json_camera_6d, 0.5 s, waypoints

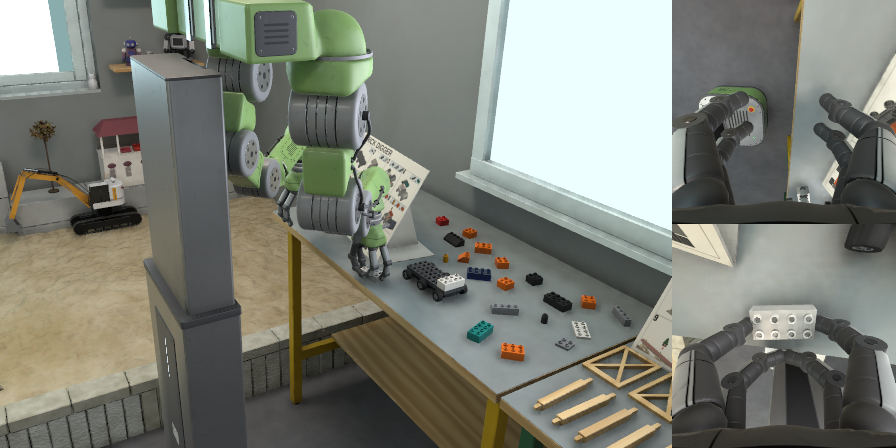R 84 131 1644, -2 92 40, 65 31 -69, 57, tips 18 -37 146, 18 36 147, -18 5 139, -18 -5 139. L -105 -21 1838, -1 92 40, 86 -19 47, 72, tips 18 44 147, 18 -44 146, -18 -43 147, -18 43 147. Base. Camera 798, 2 -92 -40
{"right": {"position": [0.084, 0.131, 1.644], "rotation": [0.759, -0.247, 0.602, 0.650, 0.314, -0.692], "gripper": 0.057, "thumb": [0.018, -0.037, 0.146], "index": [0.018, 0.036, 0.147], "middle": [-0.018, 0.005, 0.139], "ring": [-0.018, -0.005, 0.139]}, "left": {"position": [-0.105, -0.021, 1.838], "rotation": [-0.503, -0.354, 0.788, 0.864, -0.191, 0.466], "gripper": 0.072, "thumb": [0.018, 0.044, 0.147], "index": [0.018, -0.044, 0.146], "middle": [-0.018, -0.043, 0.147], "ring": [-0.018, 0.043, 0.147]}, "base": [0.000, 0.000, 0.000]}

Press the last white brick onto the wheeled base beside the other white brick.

{"right": {"position": [0.128, 0.101, 1.621], "rotation": [0.986, -0.053, 0.156, 0.164, 0.396, -0.903], "gripper": 0.042, "thumb": [0.018, -0.003, 0.136], "index": [0.018, -0.009, 0.130], "middle": [-0.018, -0.007, 0.133], "ring": [-0.018, 0.006, 0.133]}, "left": {"position": [-0.105, -0.021, 1.839], "rotation": [-0.496, -0.356, 0.792, 0.868, -0.186, 0.460], "gripper": 0.072, "thumb": [0.018, 0.044, 0.147], "index": [0.018, -0.044, 0.146], "middle": [-0.018, -0.044, 0.147], "ring": [-0.018, 0.044, 0.147]}, "base": [0.000, 0.000, 0.000]}
